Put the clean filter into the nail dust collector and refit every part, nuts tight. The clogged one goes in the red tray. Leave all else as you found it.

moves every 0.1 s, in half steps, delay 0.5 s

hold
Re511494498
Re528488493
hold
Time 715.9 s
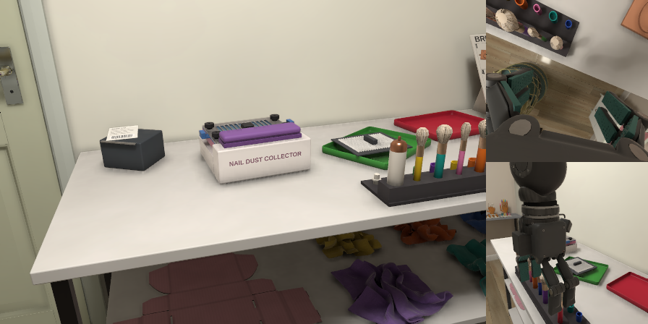C522 R679549440499600500595501532112e622409375

Re513494496
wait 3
B503500502
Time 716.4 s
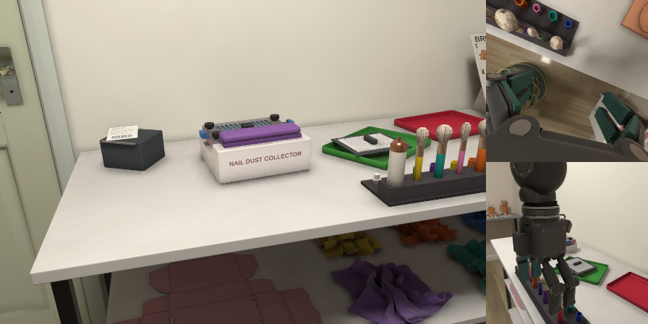C522 R680549441499600500595501532112e625408374

B513500512
B528501527
R495502507 B541501539
R493502507 B549502545
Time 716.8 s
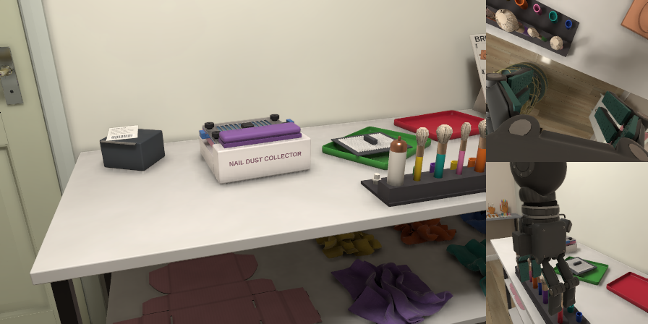C522 R680549441499600500595501532112e626407374

B551502548
R498498498 B546502542
B536501532
B521501518
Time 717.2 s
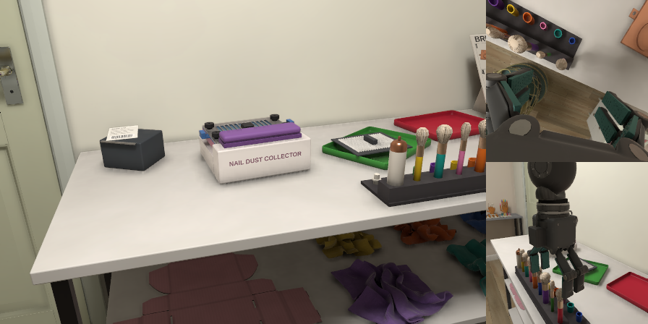C522 R661549459499600500591501540112e617407385

hold
R507496493
hold
hold
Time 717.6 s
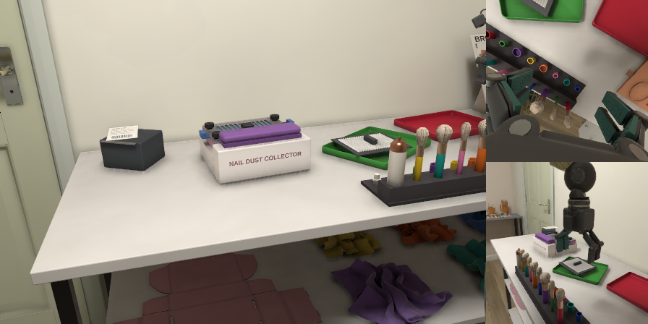C522 R636549479500600499586500550112e597407402

hold
hold
hold
hold
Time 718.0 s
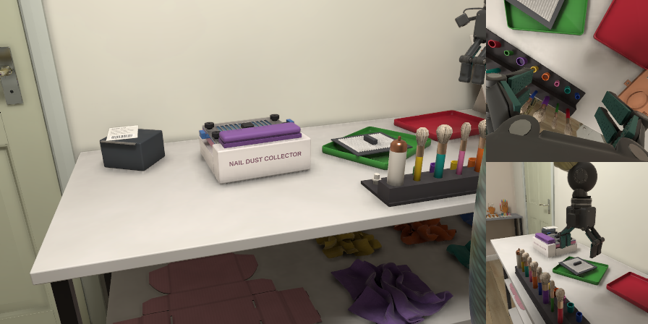C522 R635549480500600500586501551112e596407403

hold
R488498498500496500500
R472494499500492498500
R445490498502484498500
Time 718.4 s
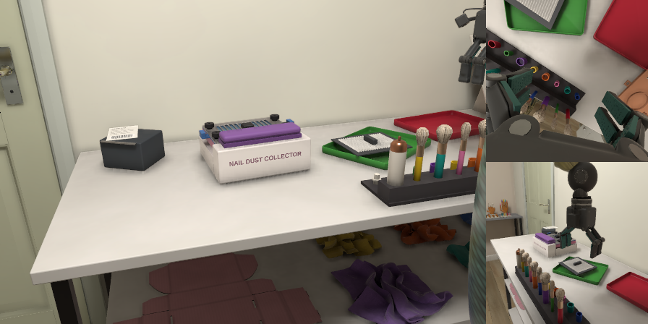C522 R634549480500600500586501551112e596407403

R421486496500478500500
R408484494500474500500e501490462
R399484494500470502500e513486462
R397484494500468502500e523484472
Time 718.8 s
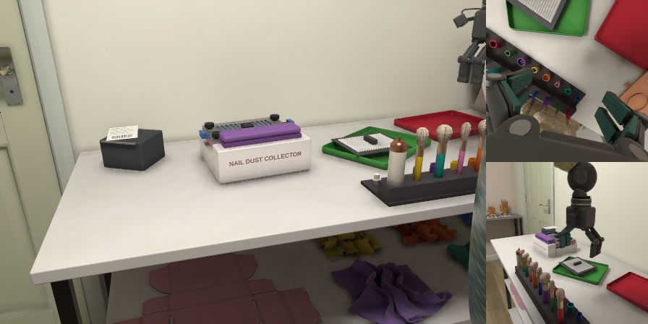C522 R632549480500600500584500554112e595407402

R395484496500468502500e516490477
R395486496500470502500e503496482
R395490496500470502500e515494495
R395490496500470502500e522492504
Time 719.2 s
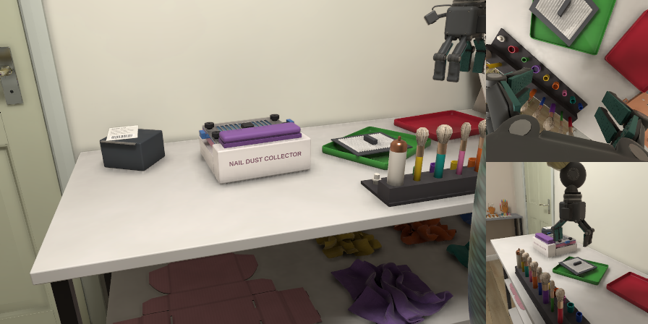C522 R613545479501600500572499569112e592406393

R397490496500470502500e526492515
R395492496500468502500e513498517
R395494496500468502500e510502522
R395496496500470502500e511504530
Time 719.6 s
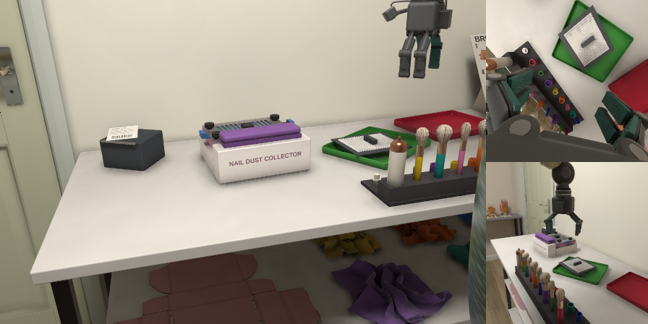C522 R590543478501600500554499584112e594404389

R395496496498470502500e502506533
R395496496498468502500e502508543
R393498495500468502500e497512542
R395500496500470502500e480518533
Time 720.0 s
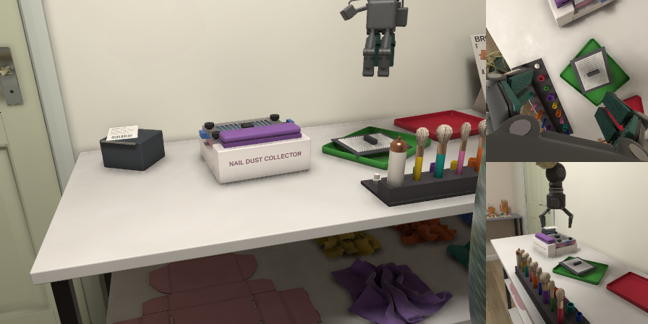C522 R567541477501600501533499595112e596404391

R395502496500470502500e481520539
R395504496500470502500e485520550
R399506496500470502500
R405504497500472502500
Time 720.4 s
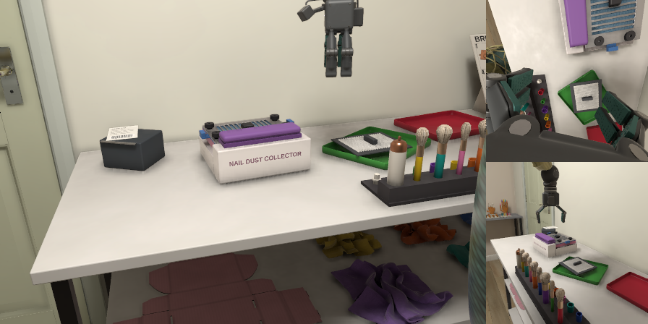C522 R544540476501600500509500600112e595406399

R414504495500474502500
R438504495500482502500
R464502500500490502500e495512519
R484500499e505506517
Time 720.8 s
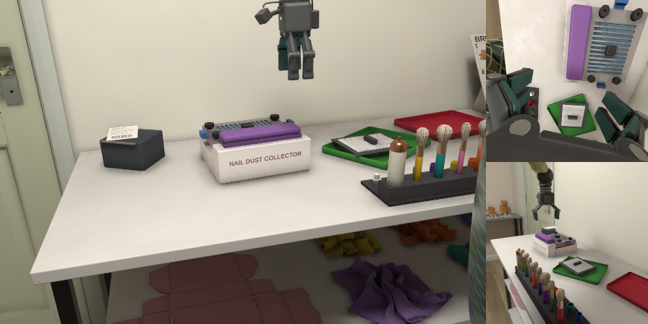C522 R518541475501600500483500599112e589411407

hold
hold
hold
hold
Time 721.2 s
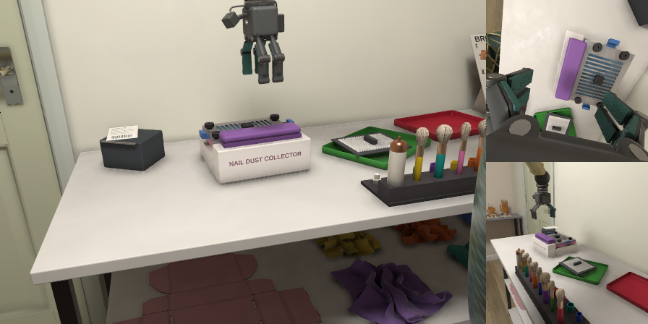C522 R507541475501600500472500596112e583416412

R502510500500500500468
R500522500
R500542502
R500560502502498500500
R500568502
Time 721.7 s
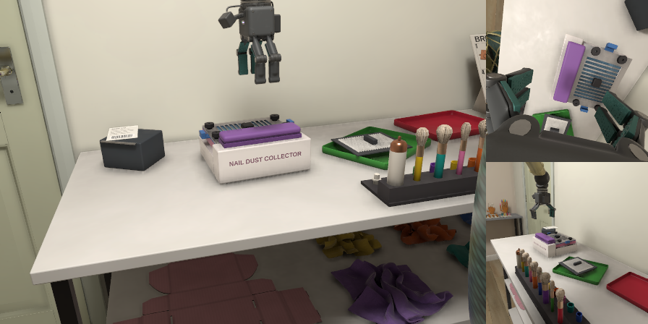C522 R506541475500600500472500596112e584416413

R500566500
R500548500
R500528502
R500510500
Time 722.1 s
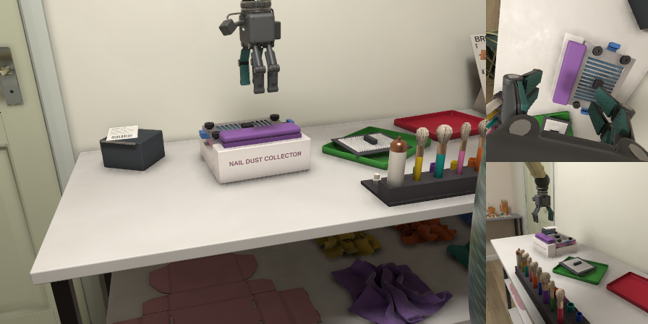C522 R506548475500600500472500596080e581419416

hold
R500500500
hold
hold
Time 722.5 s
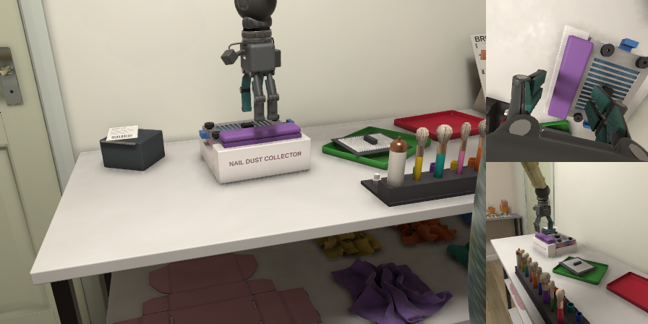C522 R506561475500600500471500596080e577424420

hold
R500508500500500500484
R500516500
R500524500
R500526500
R500526500
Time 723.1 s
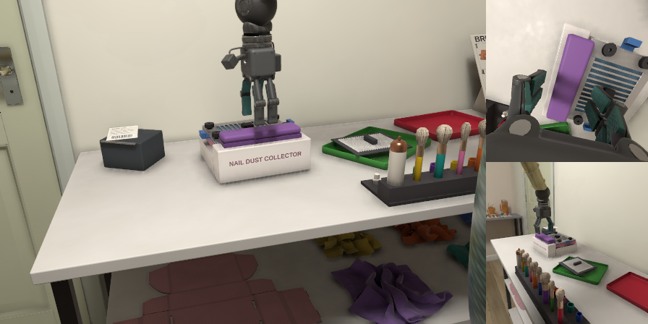C522 R506562475500600501471499596080e577424420

R500526500
R500524500
R500518500
R500508498
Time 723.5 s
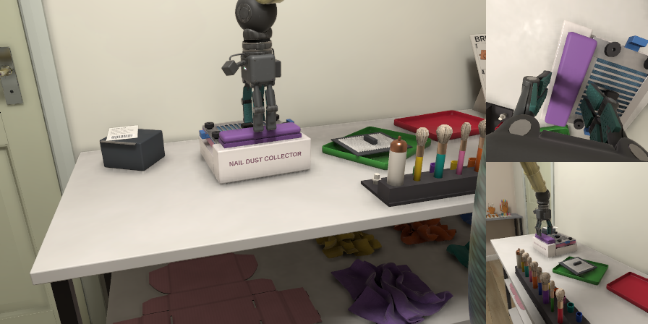C522 R506567475500600500471500596064e575426422

hold
hold
R500500500500500500482
hold
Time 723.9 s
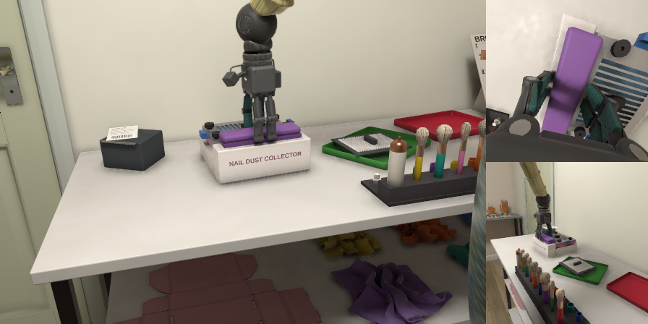C522 R506571476500600500471500596064e573429424

hold
hold
hold
R500500500500500500495
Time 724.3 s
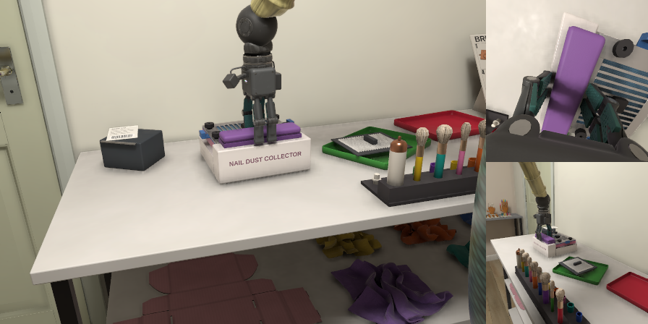C522 R506572475500600500471500596064e573429424

hold
hold
R500492500
R500484500
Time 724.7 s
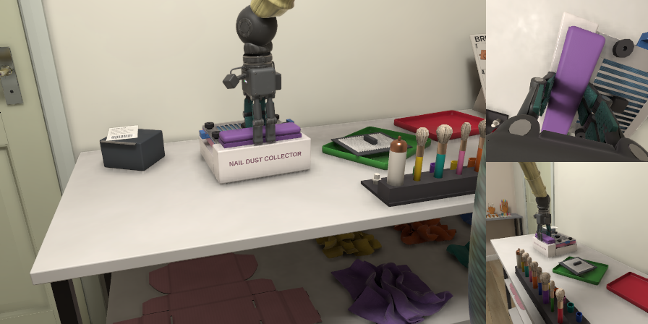C522 R506572476500600500471500596050e573429424

R500480500
R500480500
hold
hold
hold
